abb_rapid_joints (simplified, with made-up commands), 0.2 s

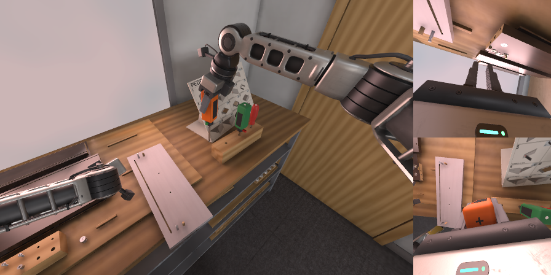R joints 92 22 -81 71 88 -78 -1, 584 -59 274, 23 27 -93, 76 -65 0, 42. L joints 51 52 -81 113 6 -92 -70, 483 309 100, 63 50 -59, -66 75 -6, 19. Torso joints 480. Base. Camera 124 -8 540, 75 -8 -66, -10 -99 0
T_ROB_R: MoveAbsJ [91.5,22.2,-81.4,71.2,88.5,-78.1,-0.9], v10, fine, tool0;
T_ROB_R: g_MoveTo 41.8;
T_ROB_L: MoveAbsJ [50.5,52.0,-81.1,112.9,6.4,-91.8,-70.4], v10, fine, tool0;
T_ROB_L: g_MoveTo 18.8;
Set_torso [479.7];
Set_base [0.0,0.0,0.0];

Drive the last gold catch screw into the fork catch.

T_ROB_R: MoveAbsJ [91.6,22.2,-81.4,71.2,88.5,-78.2,-0.9], v10, fine, tool0;
T_ROB_R: g_MoveTo 31.8;
T_ROB_L: MoveAbsJ [49.8,51.9,-83.9,112.3,1.7,-91.8,-71.7], v60, fine, tool0;
